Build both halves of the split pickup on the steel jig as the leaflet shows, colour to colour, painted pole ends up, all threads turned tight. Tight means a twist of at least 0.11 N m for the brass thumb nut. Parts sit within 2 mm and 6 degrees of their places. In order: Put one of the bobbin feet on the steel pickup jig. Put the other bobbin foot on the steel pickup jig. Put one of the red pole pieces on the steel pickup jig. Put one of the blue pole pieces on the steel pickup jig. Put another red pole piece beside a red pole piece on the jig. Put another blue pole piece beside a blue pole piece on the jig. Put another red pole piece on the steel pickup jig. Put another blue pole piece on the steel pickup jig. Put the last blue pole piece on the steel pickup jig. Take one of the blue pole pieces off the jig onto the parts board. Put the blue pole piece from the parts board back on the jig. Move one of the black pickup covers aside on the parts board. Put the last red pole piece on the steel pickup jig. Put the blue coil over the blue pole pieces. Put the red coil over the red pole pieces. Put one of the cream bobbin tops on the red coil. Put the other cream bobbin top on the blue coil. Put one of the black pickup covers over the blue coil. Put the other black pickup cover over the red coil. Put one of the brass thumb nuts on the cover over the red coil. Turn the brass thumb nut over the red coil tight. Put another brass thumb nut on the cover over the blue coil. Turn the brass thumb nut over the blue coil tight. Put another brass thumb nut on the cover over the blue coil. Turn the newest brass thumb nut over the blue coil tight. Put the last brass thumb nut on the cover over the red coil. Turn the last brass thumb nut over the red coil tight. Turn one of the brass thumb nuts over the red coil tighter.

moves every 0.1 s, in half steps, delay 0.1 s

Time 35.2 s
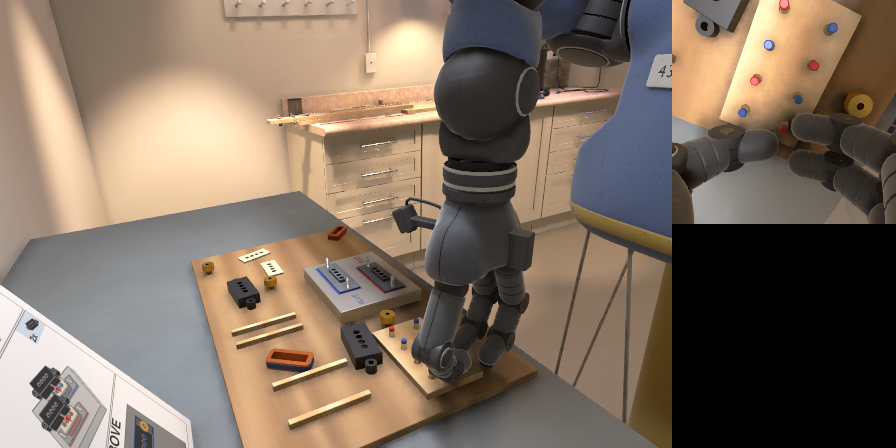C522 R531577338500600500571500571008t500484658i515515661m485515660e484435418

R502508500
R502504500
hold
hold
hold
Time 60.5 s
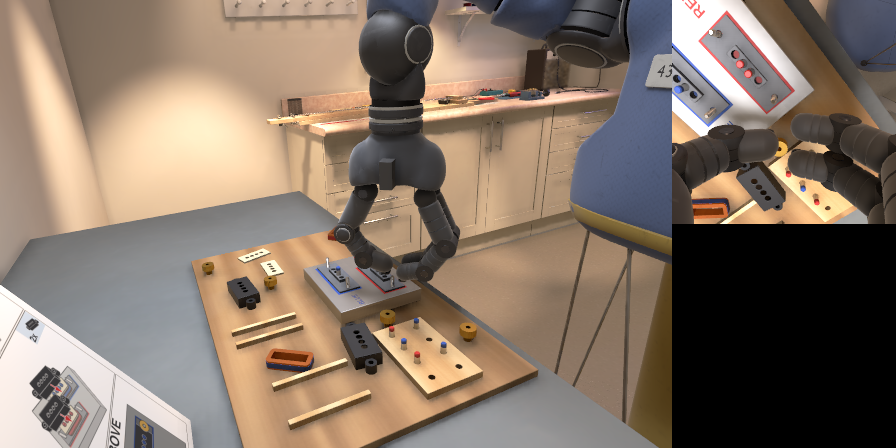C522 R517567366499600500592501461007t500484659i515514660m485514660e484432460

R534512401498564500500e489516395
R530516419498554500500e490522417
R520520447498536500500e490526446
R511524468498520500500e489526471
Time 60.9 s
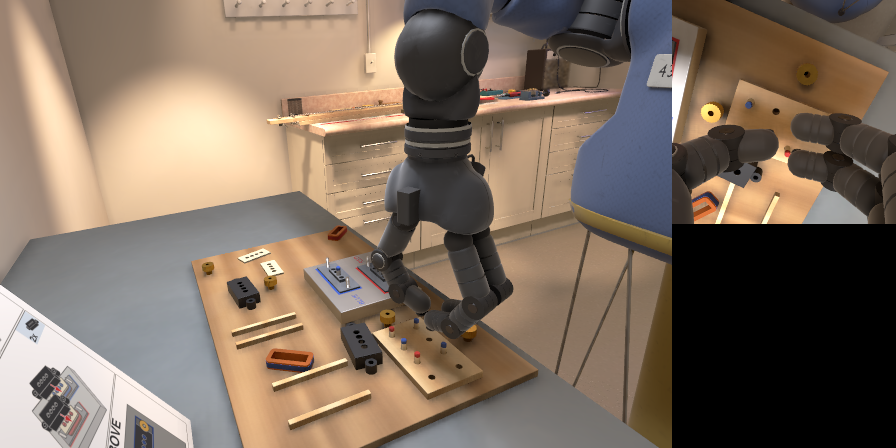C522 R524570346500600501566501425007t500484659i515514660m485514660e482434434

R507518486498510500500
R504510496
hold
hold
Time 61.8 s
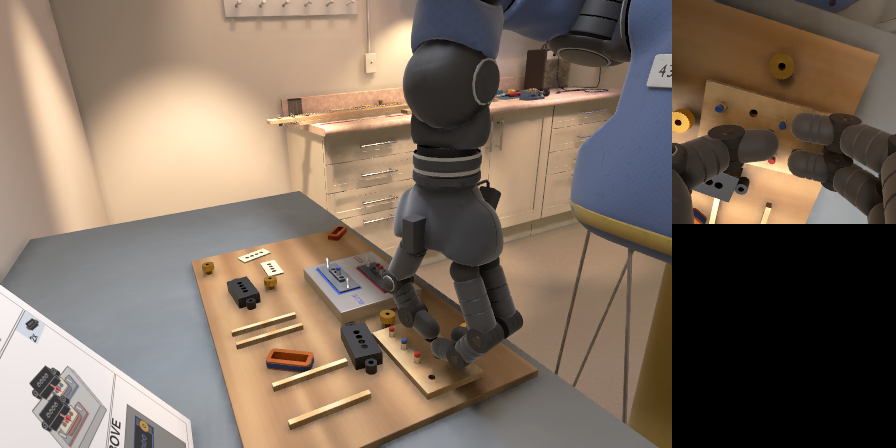C522 R525575344500600500561500421007t500484659i515514660m485514660e481439429

R502510500
R504512500
R504510498
R502504498
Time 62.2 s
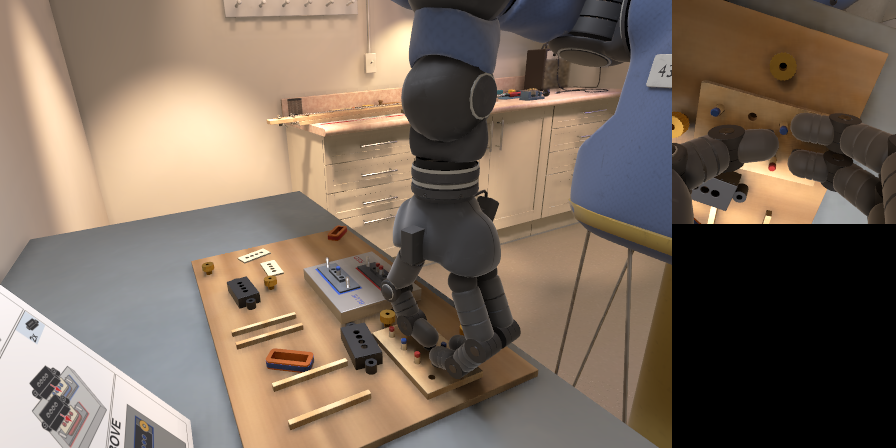C522 R525578344500600500561500421007t500484659i515514660m485514660e480441428

R502500500
Rt500504500i500496500m500496500
Rt500505500i500495500m500495500
Rt500505500i500495500
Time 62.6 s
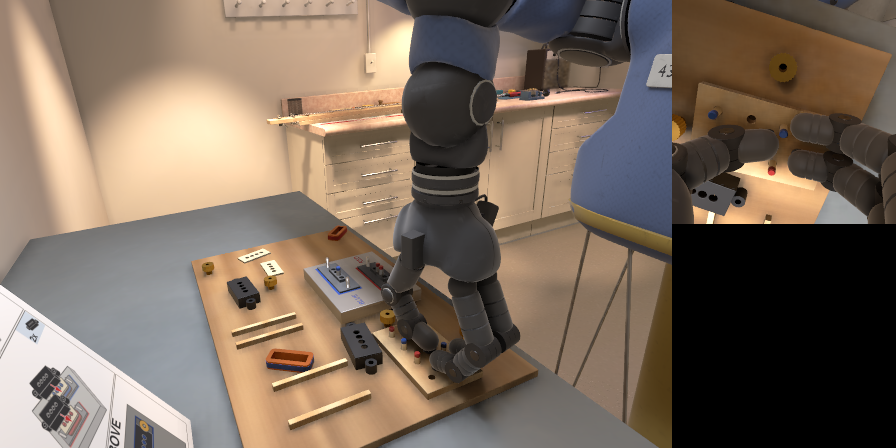C522 R525579344500600500561500421006t500485659i515513660m485513660e480442428

Rt500504500i500495500m500495500
Rt500500499i500499500m500500499
Ri500499499
Rt500502498i500497498m500499499
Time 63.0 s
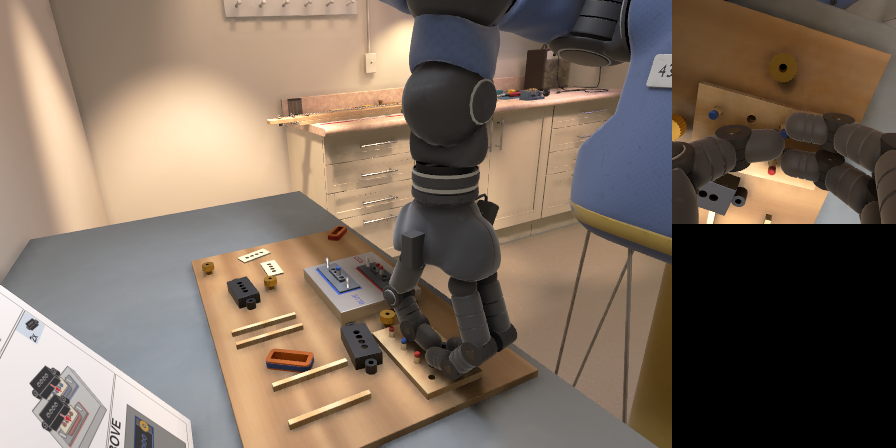C522 R525578344500600500561500421000t500489659i515510661m485508660e480442428

hold
hold
R502492498
R502484498
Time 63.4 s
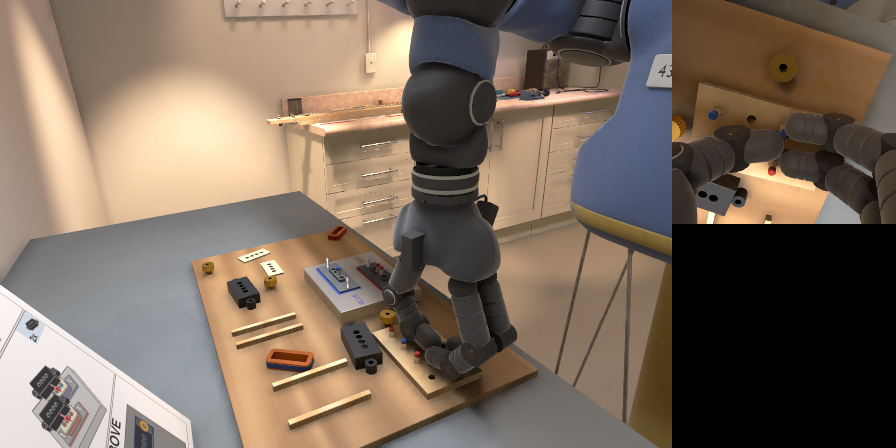C522 R525579344500600500561500421000t500488658i515510660m485508659e480442428

R502476500m500500501
R502470500e507478512
R498458504500496500500
R491450516500490500500
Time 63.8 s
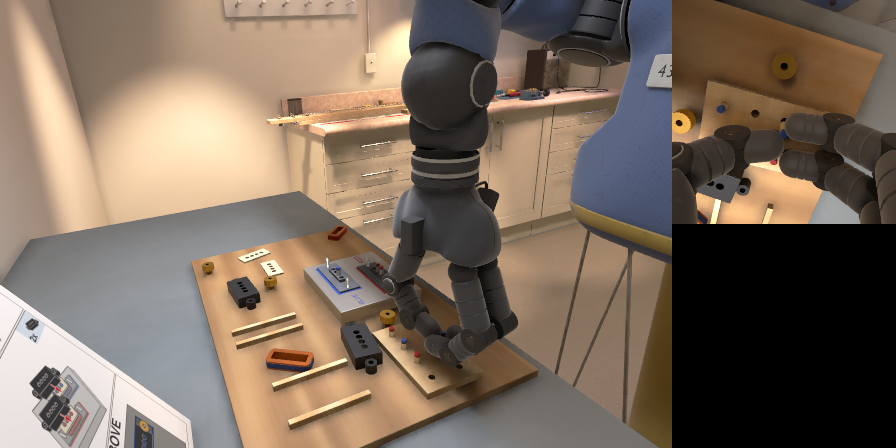C522 R524574344500600500561500421000t500488658i515510660m485507659e481439429

R474446541500474500500
R457448564502460500500e514464599
R444460584502448500500e513476621
R436474593502440500500e512492631
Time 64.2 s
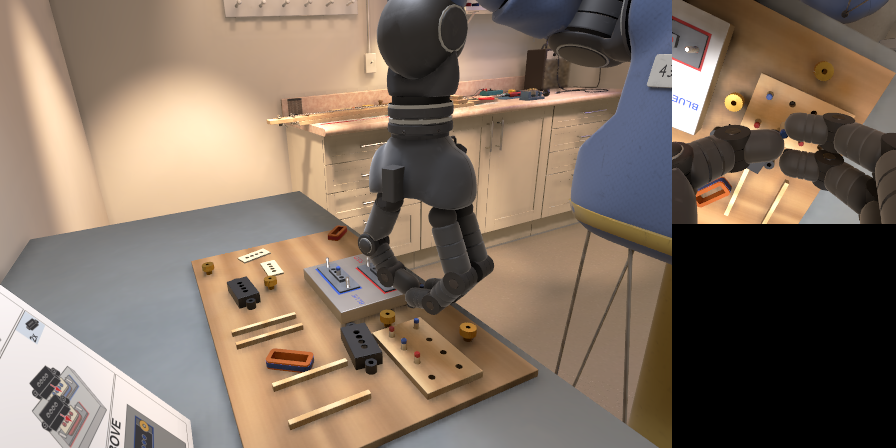C522 R518563353500600500575500434000t500488658i515510660m485508660e484431444

R434494597502440500500e513508623
R436508593502442500500e515514611
R446520578502450500500e510522589
R459530560502460502500e503528564
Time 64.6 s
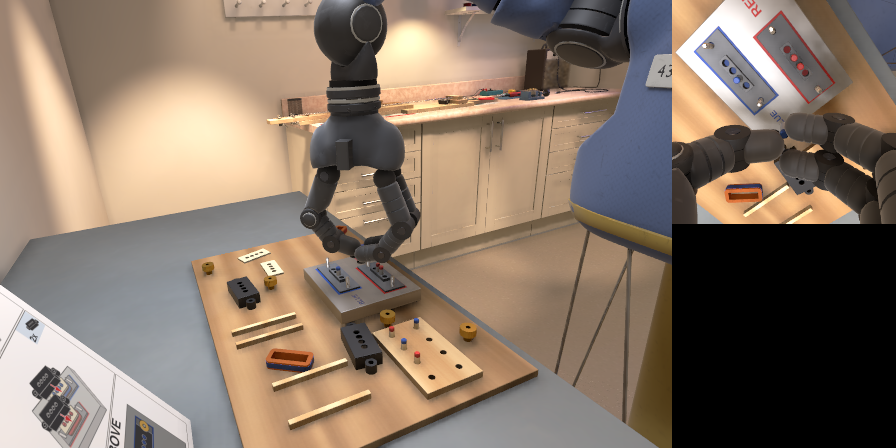C522 R502562376501600499598499478000t500488658i515510660m485507660e488432476

R474534537502474502500e496528536
R487532519502488502500e493524516
R498522506502496502500e492518504
R502510500e494512500
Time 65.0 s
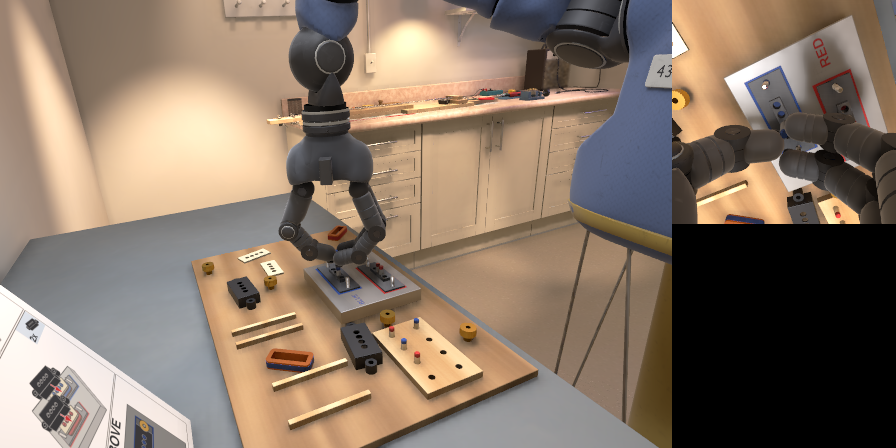C522 R497569383501600500600499494000t500488658i515510660m485507660e487436481

Re498506502
hold
hold
hold
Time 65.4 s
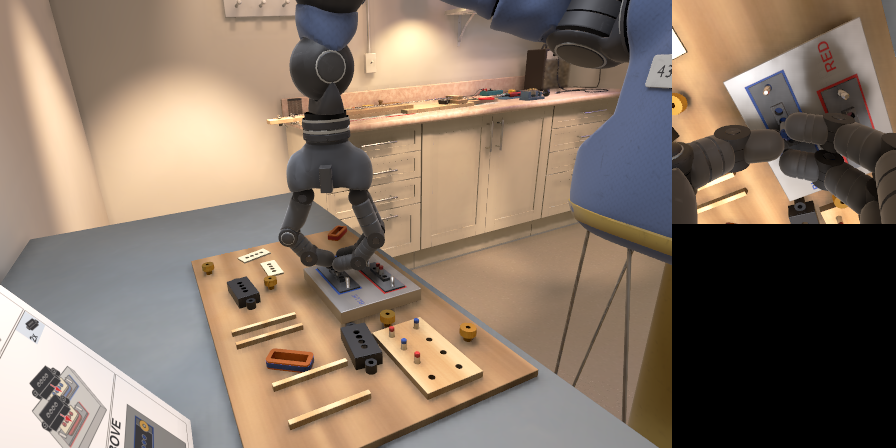C522 R497570384500600500600500495000t500488658i515510660m485507660e487437480

R502500500
hold
R502500500
R502502498
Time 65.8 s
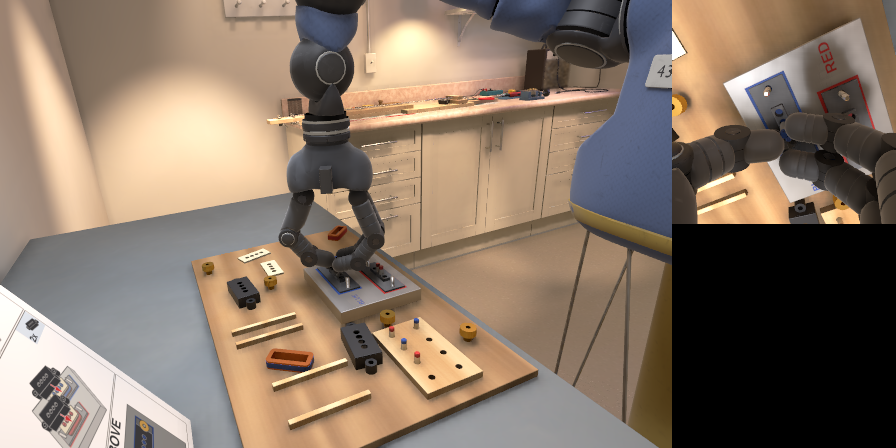C522 R497571384500600500600500495000t500488658i515510660m485507660e487438480

R502502498
R502502498
hold
R504502500
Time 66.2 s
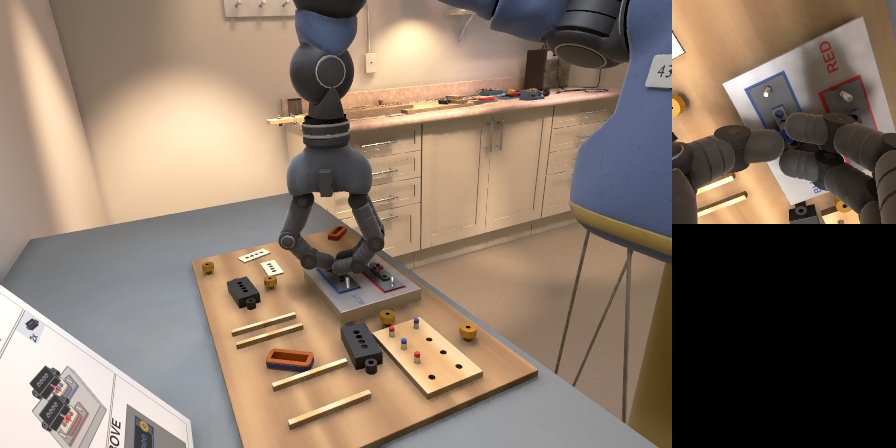C522 R497572384500600500600500495000t500488658i515510660m485507660e486438480

hold
hold
hold
Rt500501500i500498500
Rt500499500i500499500
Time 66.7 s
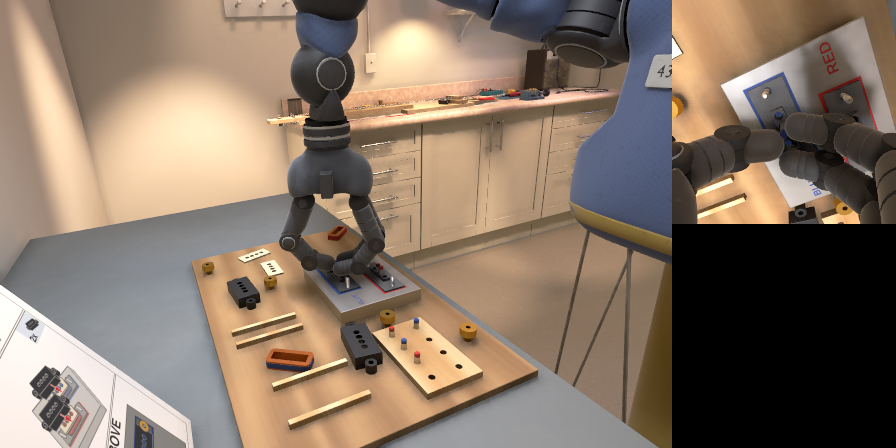C522 R497572384500600500600500495000t500488658i515510660m485507660e486439480

Rt500498500i500502500m500502500
Rt500497500i500503500m500503500
Rt500496500i500505500m500505500
Rt500498500m500505500
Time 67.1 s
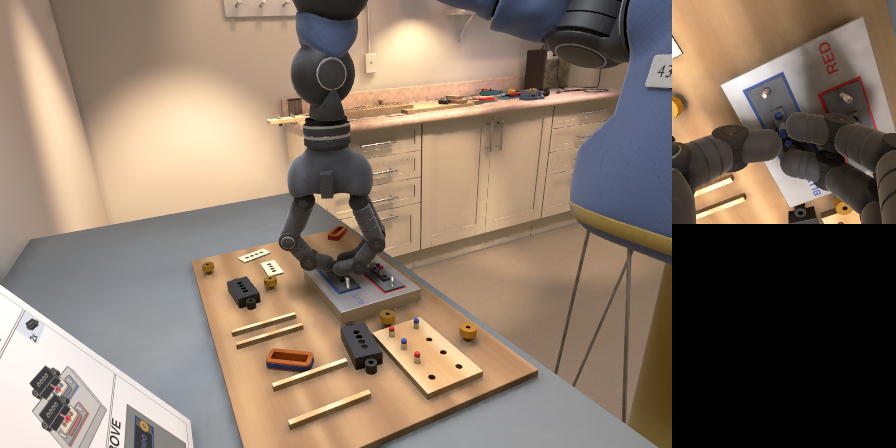C522 R497572384500600500600500495001t500486659i515511660m485509660e486439480

hold
hold
R502496498
R502492498
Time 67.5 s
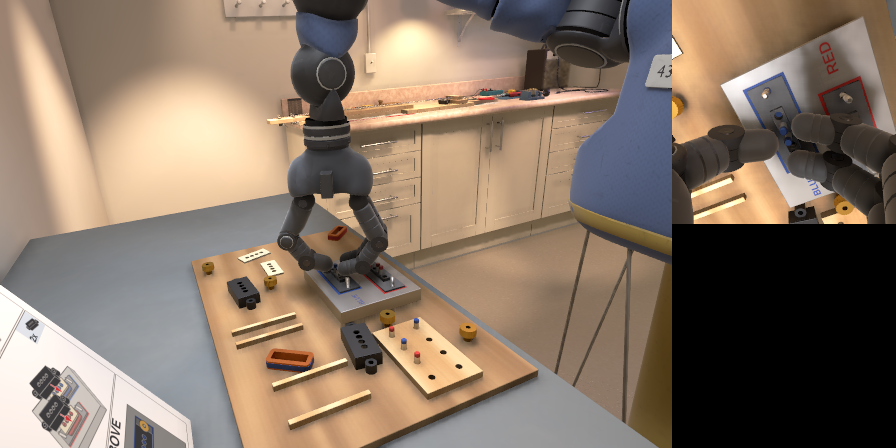C522 R497572384500600500600500495008t500484659i515515661m485514660e486439480

R502486498
R502480500
R506478492500498500500
R515480477e501486482
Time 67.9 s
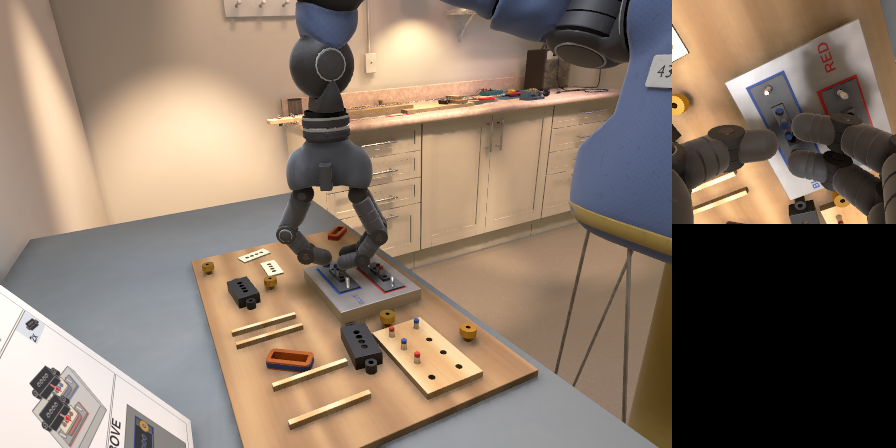C522 R497569384500600500600500495008t500484659i515515661m485514660e487437481

R524484455500496500500e494484456
R533486431500494500500e489486433
R544492414500492500500e486488409
R550496402500492500500
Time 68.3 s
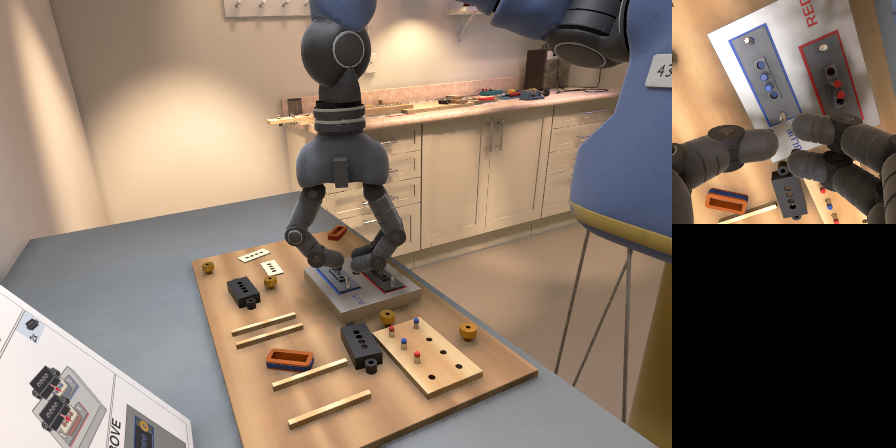C522 R502566372500600500600500498008t500484659i515515661m485514660e486433470

R553500398500490500500
R553506400500490500500e489504391
R548510412498492500500e496506402
R541514426498494500500e498512416
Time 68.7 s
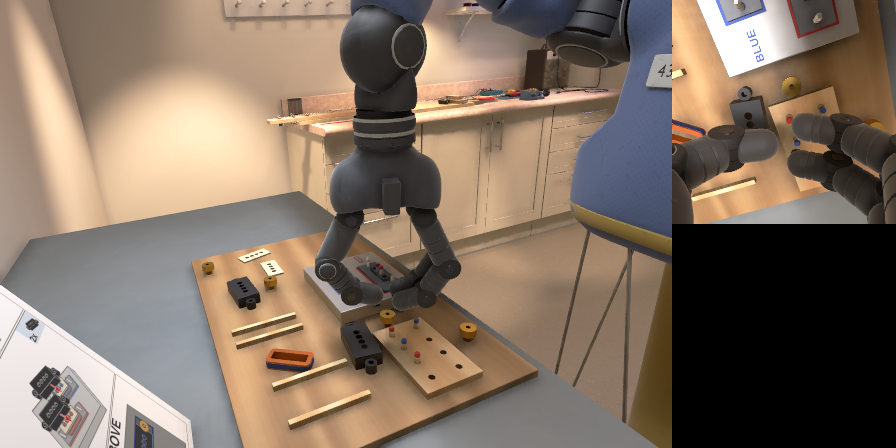C522 R514568348500600501600500506008t500484659i515515661m485514660e483432439

R531518443498496500500
R520520463498496500500
R511518480
R504512492
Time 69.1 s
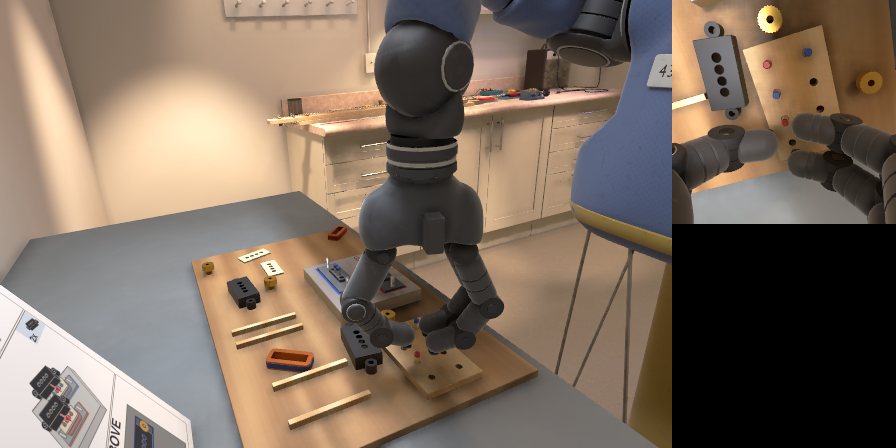C522 R519572340500600501600500509008t500484659i515515661m485514660e483434428

R502506498
hold
hold
hold
R504504500
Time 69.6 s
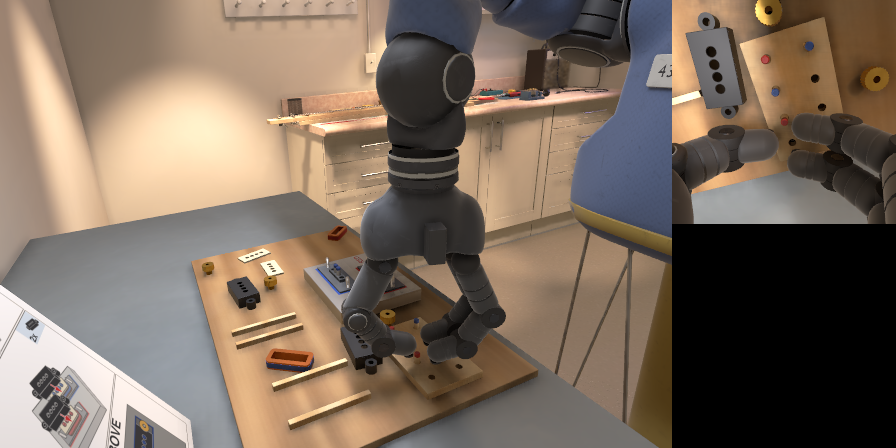C522 R519574339500600500600500509008t500484659i515515661m485514660e482436427

R504510502
R502512502
R502510500
R502510498
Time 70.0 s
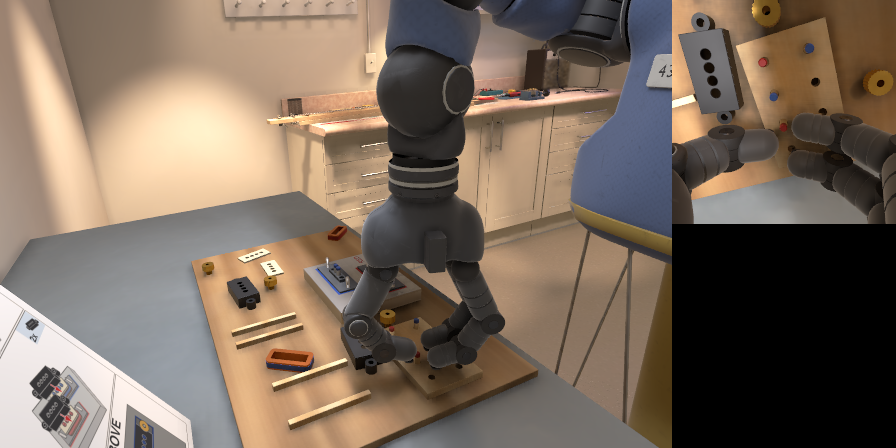C522 R519576340500600500600500509008t500484659i515515661m485514660e482438427

R502512498
R502510500
R502504500
hold
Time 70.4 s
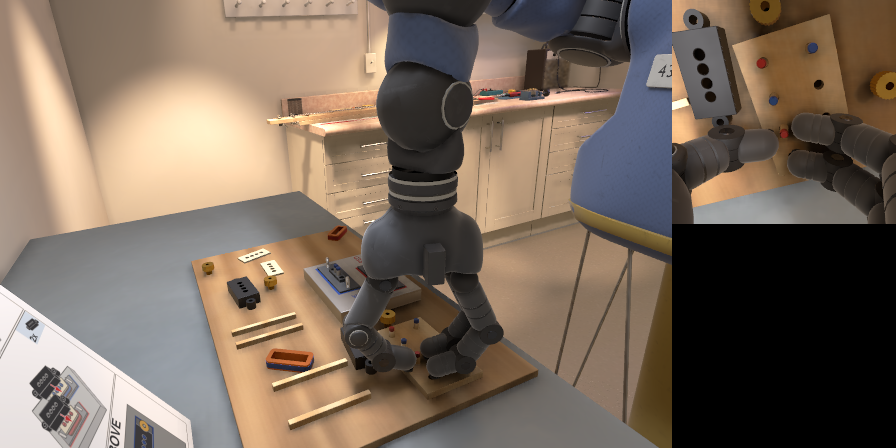C522 R519579340500600500600500509008t500484659i515515661m485514660e481440426

Rt500505500i500495500m500496501
Rt500506500
Ri500494500m500495500
Rt500500499i500499499m500499499
Rt500501499i500499499m500499499
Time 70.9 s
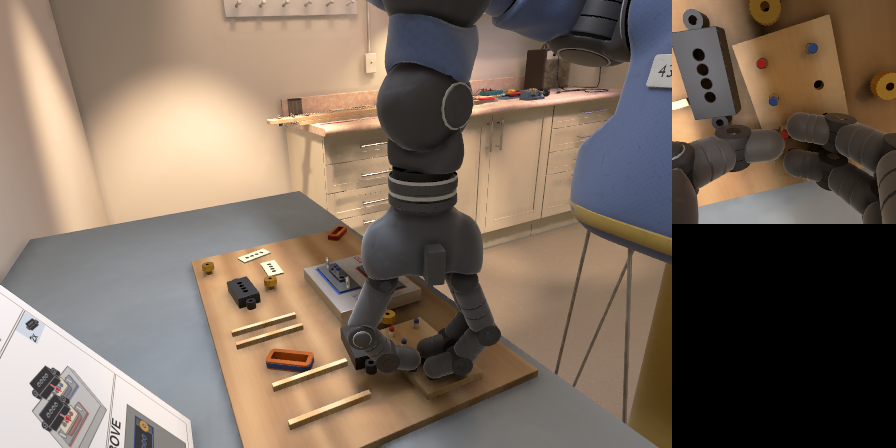C522 R519579340500600500600500509000t500489659i515511661m485510660e481440426

hold
Ri500498499
Rm500499500
hold
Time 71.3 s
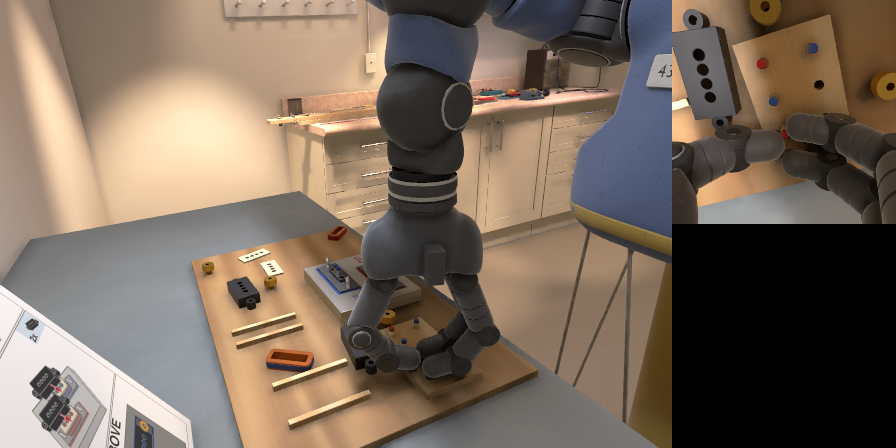C522 R519579340500600500600500509000t500489658i515511660m485509660e481440426

hold
R502492498
R502484498
R504476500e506482508
R504470502
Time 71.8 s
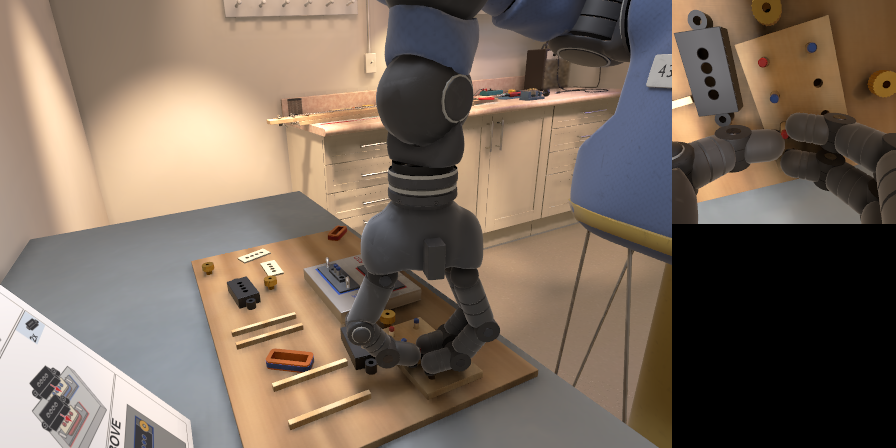C522 R519576340500600500600500509000t500489659i515510660m485509660e482437427

R501462512500506500500
R497458528500514500500
R491460560500526500500
R490468588500540500500e503488604
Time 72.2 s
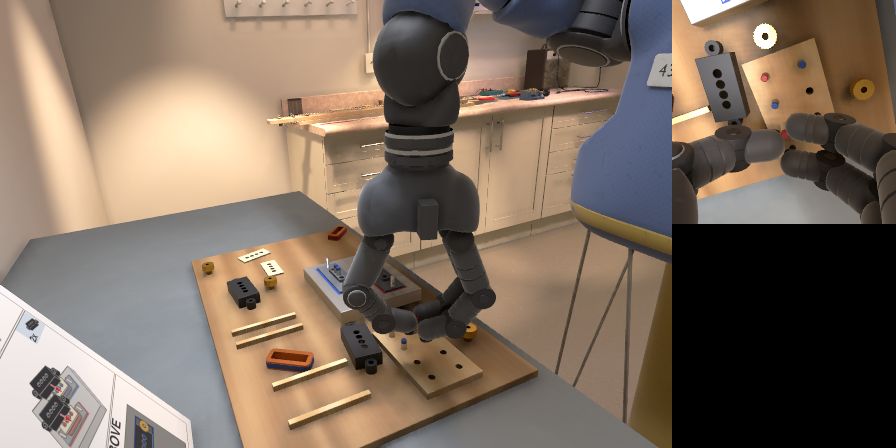C522 R518569344500600500600500501000t500489659i515510660m485509660e483434432

R487480608500548500500e505496620
R485490611502550500500e507506622
R488504600502546498500e507516610
R490512580502538498500e506520590
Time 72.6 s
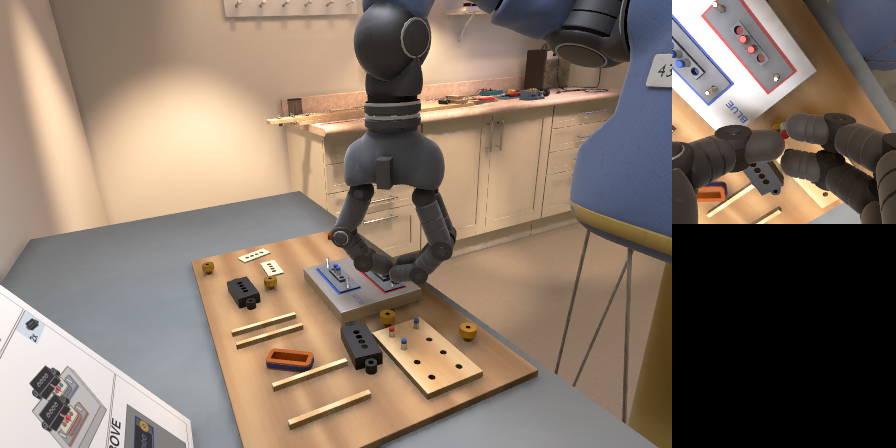C522 R514566370500600499593500462000t500489659i515510660m485508660e485433464

R494516554502526500500
R496520534502514500500t500502499
R499516514502506500500
R502508502
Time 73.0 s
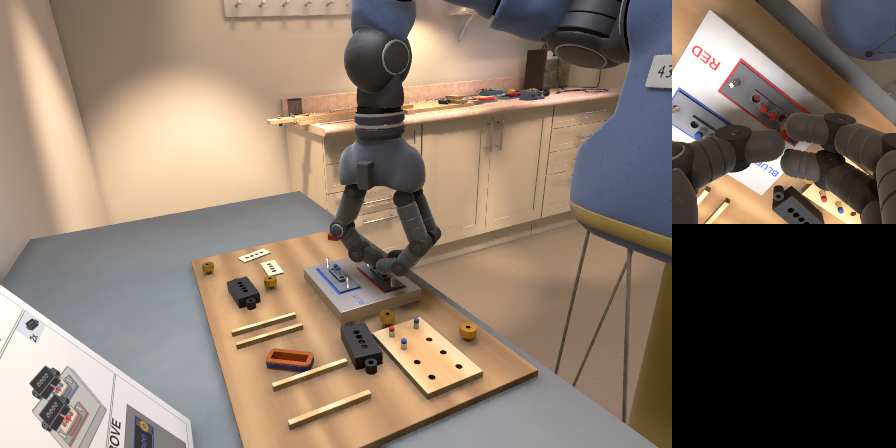C522 R513570379500600499587499450000t500489658i515510660m485508660e485436472

R502502498
R502500500
hold
hold
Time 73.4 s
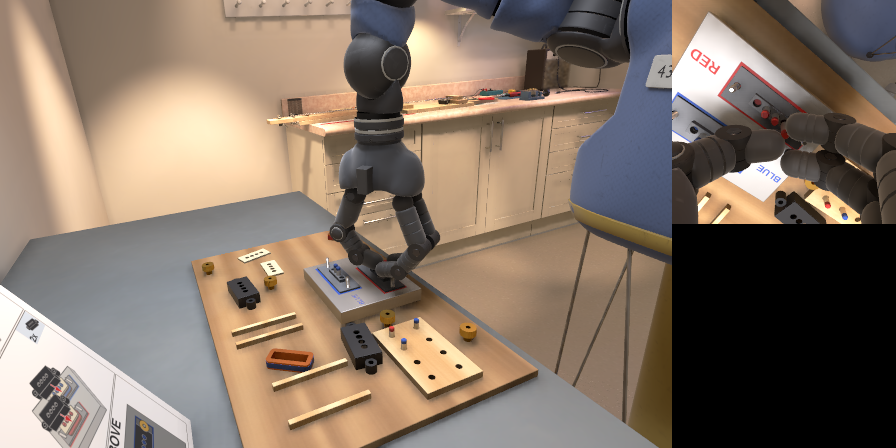C522 R513571379500600500587500450000t500489658i515511660m485508660e484437472

hold
R504498498
R504500498
hold
R502502498
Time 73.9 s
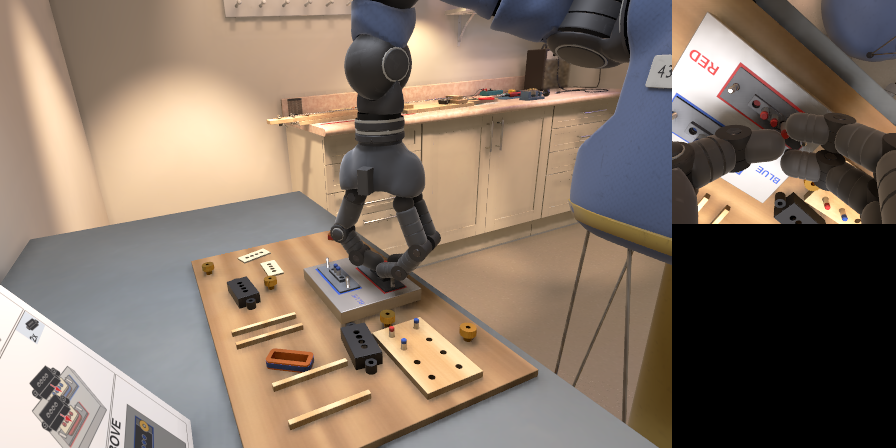C522 R513571379500600500587500450000t500489658i515511660m485508660e484438472

R502502498
R502502498
R502502500
hold
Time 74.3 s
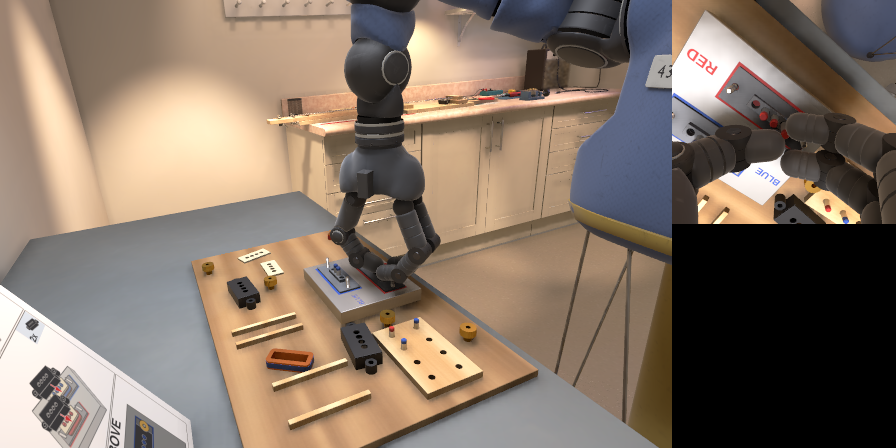C522 R513572379500600500587500450000t500489658i515511660m485508660e484438471

hold
hold
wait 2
Rt500501500i500499500
Rt500501500i500499500
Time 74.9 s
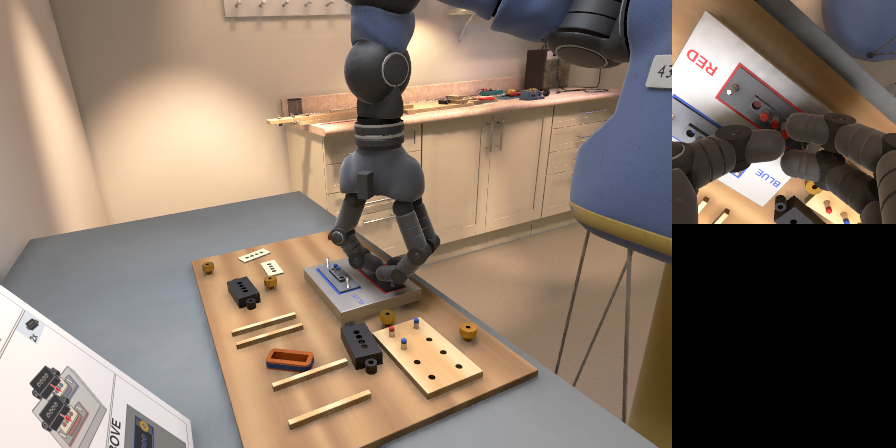C522 R513572379500600500587500450000t500489659i515511660m485508660e484439471

Rt500498500i500502500m500502500
Rt500497500i500503500m500503500
Rt500496500i500504500m500504500
R502498498t500497500m500504500
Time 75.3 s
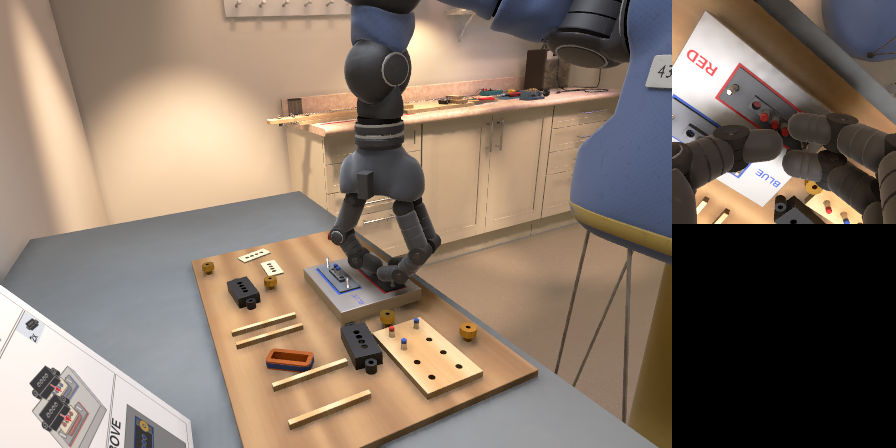C522 R513572379500600500587500450002t500487659i515513660m485510660e484439471

hold
hold
R502496498
R504492498
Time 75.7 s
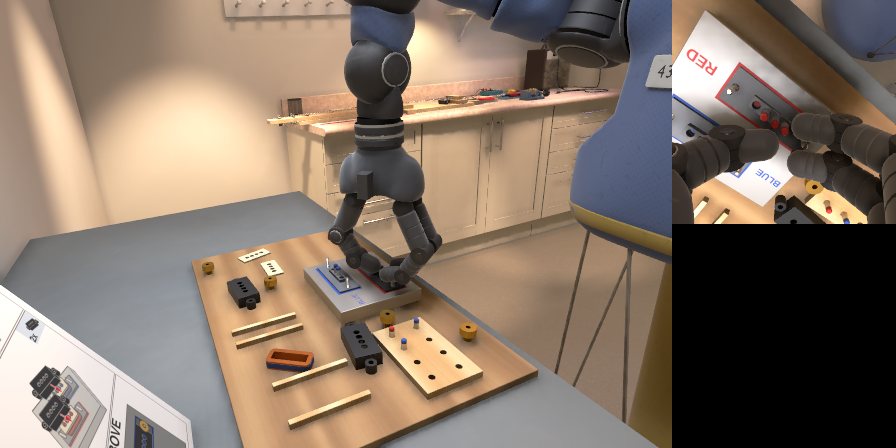C522 R513572379500600500587500450007t500485659i515515661m485514660e484439471

R504486498
R502480500
R504480496500494500500
R506484492500482500500
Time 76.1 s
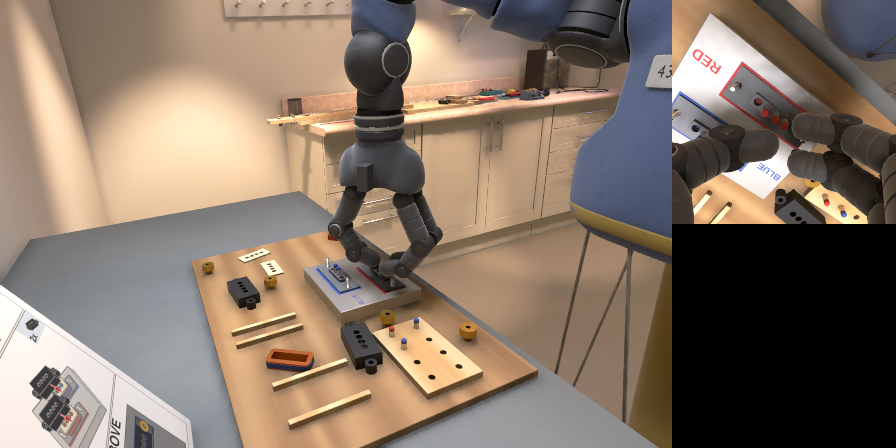C522 R513569379500600500587500451007t500485659i515515661m485514660e484437472

R509488486500466500500e503488488
R509490480500452500500e503486480
R511492474500438502500
R515494473500430500500
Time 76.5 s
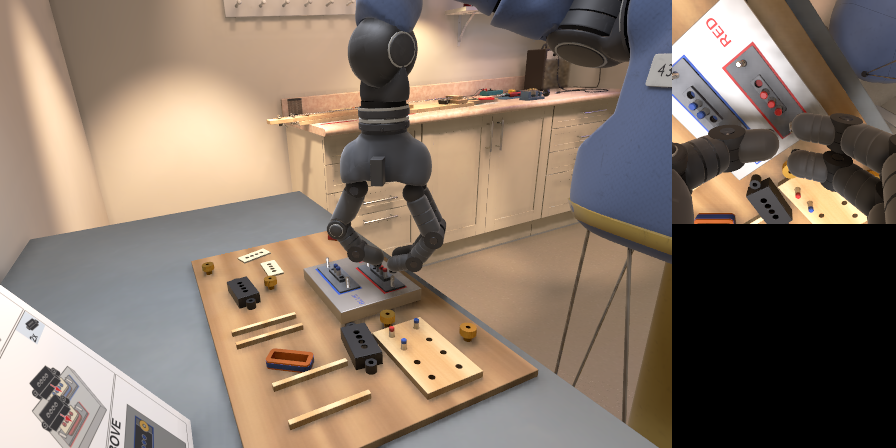C522 R514567376500600500598500479007t500485659i515515661m485514660e485434469

R515496471500426500500e497496470
R515498471500424500500e497494468
R515498471500422500500e497496468
R515500471500422500500e497498470
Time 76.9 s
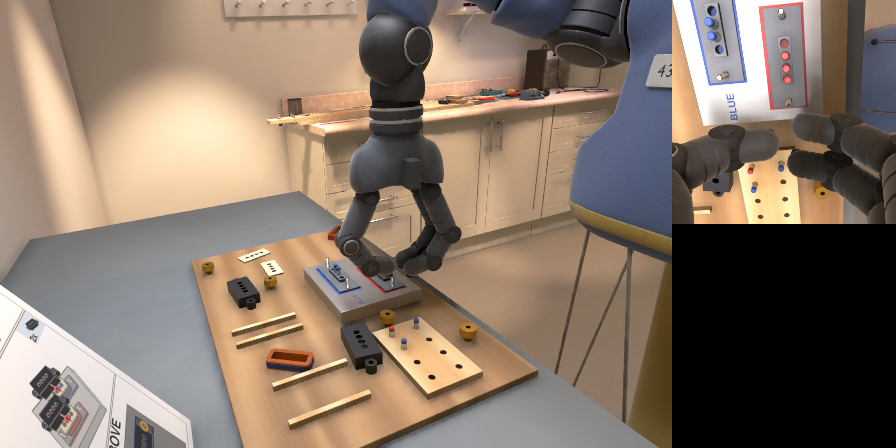C522 R517567369500600500594500535007t500485659i515515661m485514660e485432461

R515502471500422500500e497498468
R515502471500422500500e497500468
R515504473500424500500e497502470
R515506473500426500500e497502470
